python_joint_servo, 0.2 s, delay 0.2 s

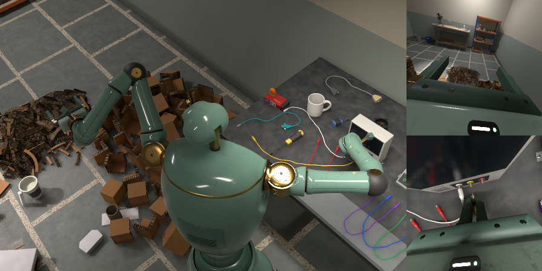R joints 110 82 -125 106 -143 63 56, 485 -514 848, 40 -25 -88, -54 -84 0, 9. L joints 147 19 53 136 -5 -129 113, 122 647 1280, 54 84 -7, 84 -55 -4, 110. Torso joints 277. Base. Camera -729 -370 2421, 57 28 -77, 32 -94 -11
right.servo_j([1.925, 1.430, -2.177, 1.858, -2.490, 1.097, 0.978])
right.gripper.move(0.009)
left.servo_j([2.560, 0.339, 0.931, 2.372, -0.091, -2.251, 1.965])
left.gripper.move(0.110)
torso.move(0.277)
base.move(0.000, 0.000, 0.000)

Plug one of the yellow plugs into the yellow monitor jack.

right.gripper.move(0.000)
